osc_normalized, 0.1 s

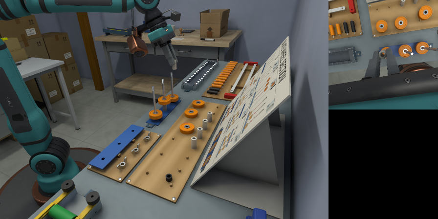R 556 283 172, 38 2 -92, 4 -100 0, 15. Camera 869 -404 397, -41 77 -49, 90 43 -6

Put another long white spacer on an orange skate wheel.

[-0.003, -0.001, -0.003, 0.000, 0.000, 0.000, 0.87]
